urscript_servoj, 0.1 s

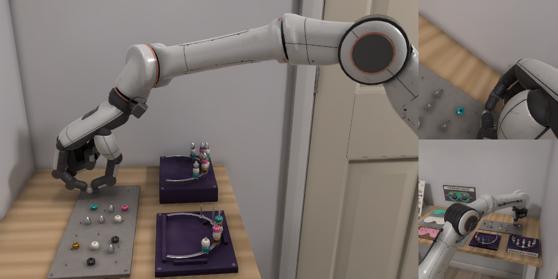R joints 43 39 65 9 52 -53, 677 -469 24, 0 -1 -100, 96 -27 0, 0, tips 24 52 155, 27 80 157, 9 63 90, -14 60 80, -31 59 73. Torso joints 329. Base. Camera 737 351 440, -35 -87 -36, -93 37 1
servoj([0.7514, 0.6732, 1.1384, 0.1628, 0.9027, -0.9252])
rq_move(255)
set_thumb([0.024, 0.052, 0.155])
set_index([0.027, 0.080, 0.157])
set_middle([0.009, 0.063, 0.090])
set_ring([-0.014, 0.060, 0.080])
set_little([-0.031, 0.059, 0.073])
set_torso([0.329])
set_base([0.000, 0.000, 0.0000])

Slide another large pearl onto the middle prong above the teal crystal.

servoj([0.7457, 0.5592, 1.2634, 0.1674, 0.8897, -0.9200])
set_thumb([0.025, 0.059, 0.152])
set_index([0.027, 0.075, 0.154])
set_middle([0.009, 0.064, 0.090])
set_ring([-0.014, 0.061, 0.079])
set_little([-0.031, 0.060, 0.072])
